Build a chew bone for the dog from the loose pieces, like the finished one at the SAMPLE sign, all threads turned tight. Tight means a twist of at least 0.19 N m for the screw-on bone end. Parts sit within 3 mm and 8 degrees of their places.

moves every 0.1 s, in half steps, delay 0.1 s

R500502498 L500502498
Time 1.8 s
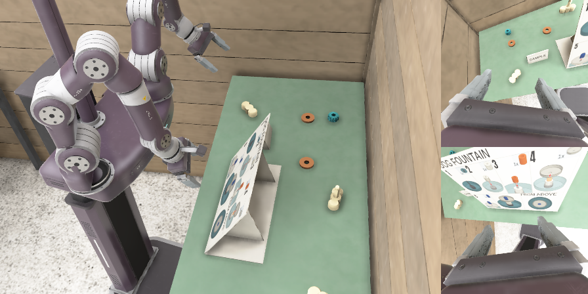C545 R461746469534590529500531405094e421629450 L480743602568573490452534419094e435636585

R509500491504520502500 L505500484498498502500
R522498478510550505500 L513498461494494505500
R531498465517572507500 L524494434491490509500
R534496459521584506500 L532492411487488513500
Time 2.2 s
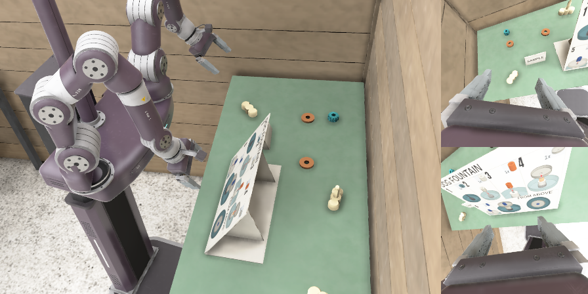C545 R465746466539589524470537412094e421629449 L483743595566575490454529416094e438634581

R534496455523590506500 L537490398485486513500
R530496455525592506500 L537490396485486513500
R524496456524592504500e498502498 L537490394483486516500e529476415
R518496454525590506500 L537490394483484516500
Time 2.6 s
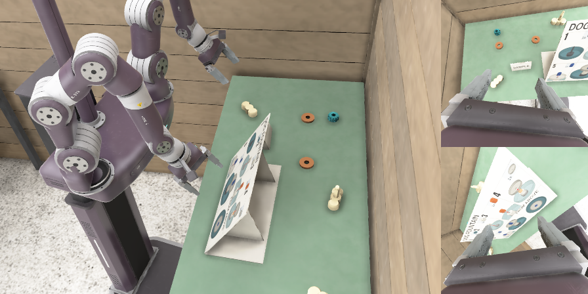C545 R471745457547588512423547457094e421629448 L490740574558581489461515409094e446627565

R504502457527590510500 L537490394485484513500
R489508467529588515500 L537488396487486513500
R472516476530586521500 L532492411489488511500
R462518481530584525500e510496497 L524494432491490509500
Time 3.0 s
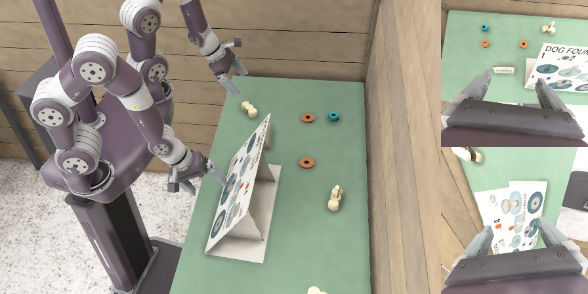C545 R469746450541591502411539523094e421629447 L498738553550585488471504404094e449624549

R457518486527586528500e518494496 L514496459492494505500e499496472
R455516486523586528500e522494496 L507498483e495500486
R451514488521586528500e532488495 Le494504497
R451510490519588528500
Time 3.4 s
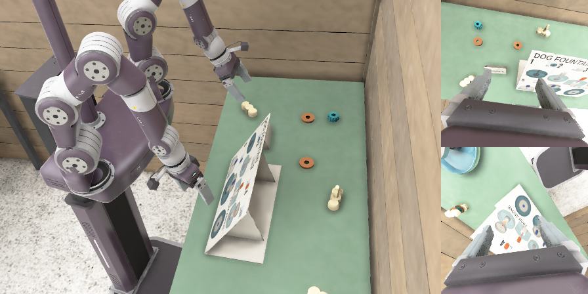C545 R460749447522598499440514578094e425627446 L500737548549586487474500404094e449623545

R459510494514582525500
R472508497512574517500
R480504500509568513500e503500494
R490500505513572509500
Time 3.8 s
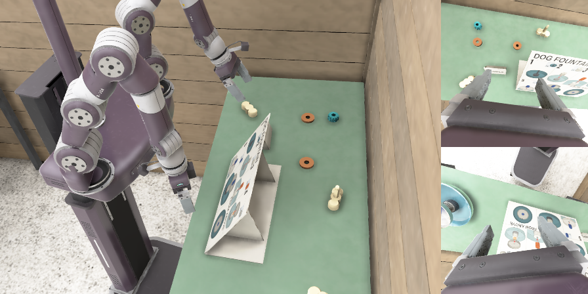C545 R454750446508600502488499599094e432625445 L500738548549586486473500404094e449623545

R501498510517588507500
R513496515520594504500
R522494518520592502500
R526492518522590500500
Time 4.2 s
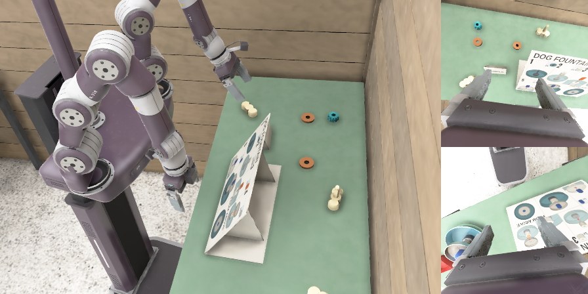C545 R456749449509599510552487584094e430626444 L500737548549586486473500404094e449623545

R528492516524590500500
R531490513524590502500e477508494 Le502500500
R535488513526588504500
R537486511528588503500
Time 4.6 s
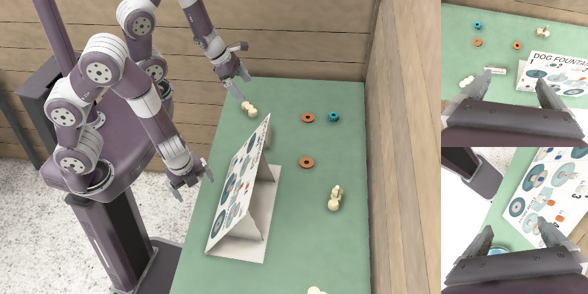C545 R462746452517597520593477530094e426627443 L500737548549586486473500404094e449623545

R541484506528590501500
R542484502530590501500
R544482500532586501500
R546480494534586501500
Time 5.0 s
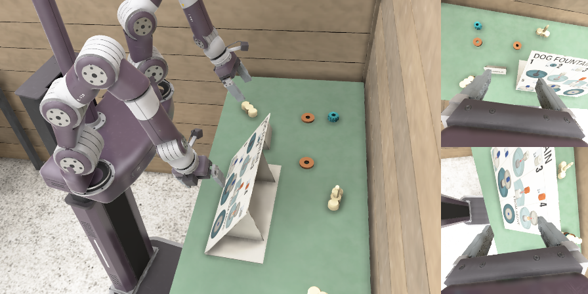C545 R471743453531592526590480462094e425627442 L500737548549586486473500404094e449623545

R547480490534586501500
R541480486532578501500
R537482485530568501500
R523488490520542498500
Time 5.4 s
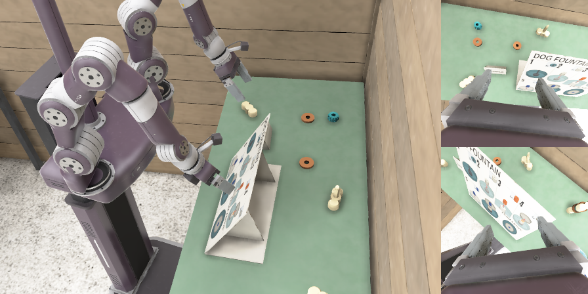C545 R480738451544586526554497416094e424627440 L500737548549586486473500404094e449623545

hold
R500500500500502500500
R498502500
hold
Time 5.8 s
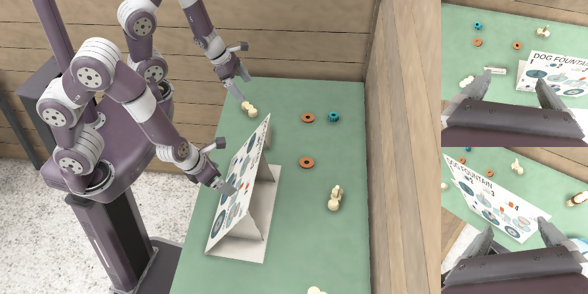C545 R482737450546585525548500412094e423627440 L500737548549586486473500404094e449623545

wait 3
R498504498 L500504500
hold
hold
R498502500
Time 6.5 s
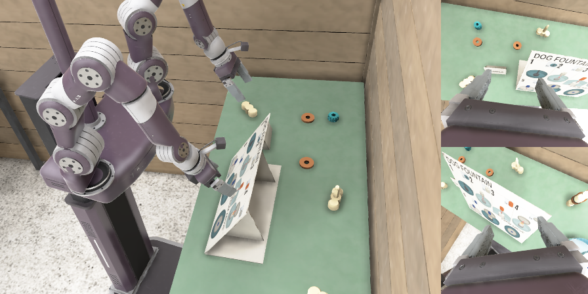C545 R481738450546585525548500412094e424627440 L500738548549586486473500404094e449624545

hold
B501501501
B504507505
B510517511
R504502504500500500500 B516528517
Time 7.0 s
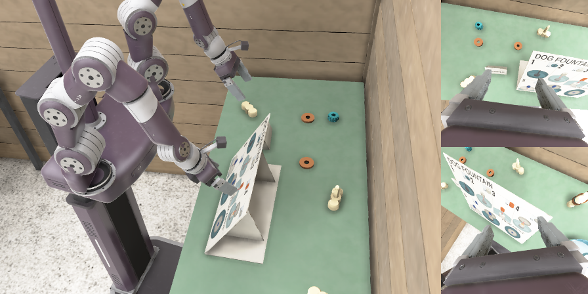C545 R484738453546585526549500413094e427627443 L501737551549586487475500403094e451624548

B521538524
B525546529
B528551533
B530556536
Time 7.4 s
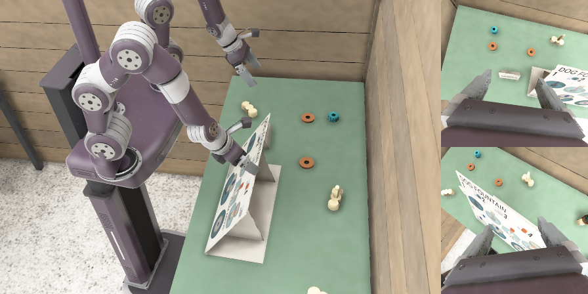C545 R507738478543585530557500418094e447627459 L514738577550586492484500401094e462624566

B531559537
B532559537
B532558537
R498502500 B529554535
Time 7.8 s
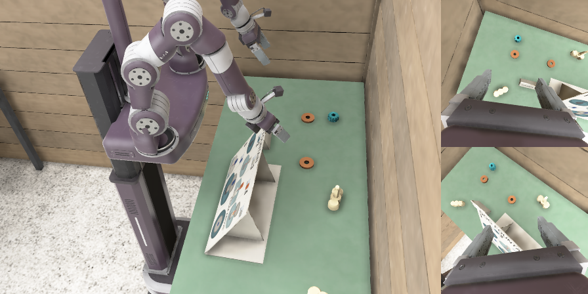C545 R527738506540585534565500424094e472627484 L525738605551586497494500400094e475624592

L496500496 B527550532
B524543527
B519534521
B513523515
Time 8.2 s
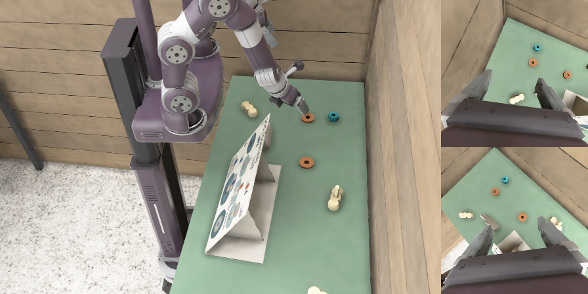C545 R541738531537585537571500429094e488627504 L532738630551586500502499400094e483624612

B507513509
hold
hold
hold
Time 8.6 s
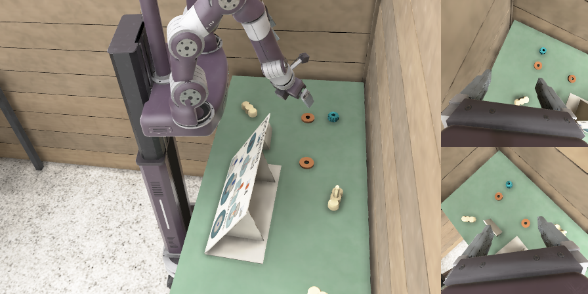C545 R543738535537585538572500430094e491627508 L532738633551586502503500400094e484624616

hold
hold
R505518516500496500500
R511536531500492500500
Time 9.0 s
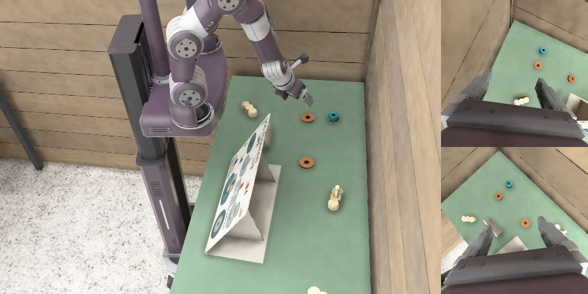C545 R544739536536585538573500431094e492628509 L532738633551586502503500400094e484624616

R519558553502488500500
R524574568502486500500
R527582576502484498500
R527584580504482498500
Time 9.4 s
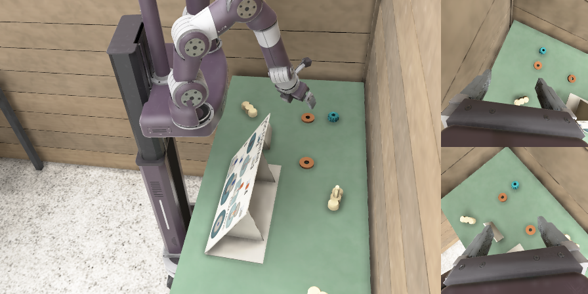C545 R549753549532585542579501439094e504641517 L532738633551586502503500400094e484624616

R527584580504482498500
R529586580504482498500
R529588582504482496500
R529586582504484496500
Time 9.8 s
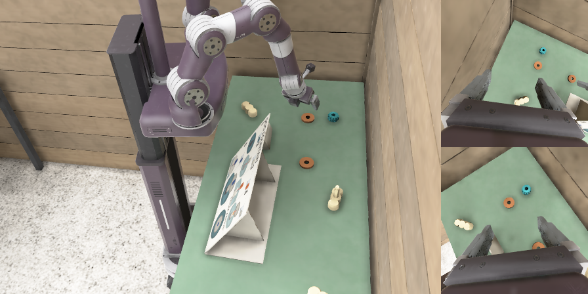C545 R555772567527584548587501450094e515660528 L532738633551586502503500400094e484624616

R527584582506484495500
R527586582506482495486
R527584574504484498500
R524580566504486498500
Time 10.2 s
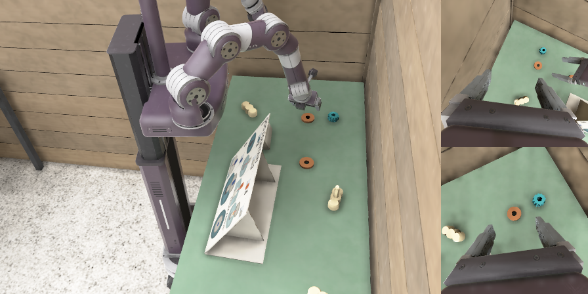C545 R561790584521582553592501461080e522680538 L532738633551586502503500400094e484624616

R516564547
R510548525
R505526512502500498500
hold
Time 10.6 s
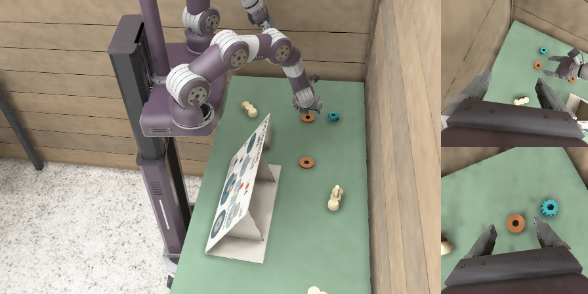C545 R563800591520582554593501464080e523693542 L532738633551586502503500400094e484624616

hold
hold
hold
R503518508
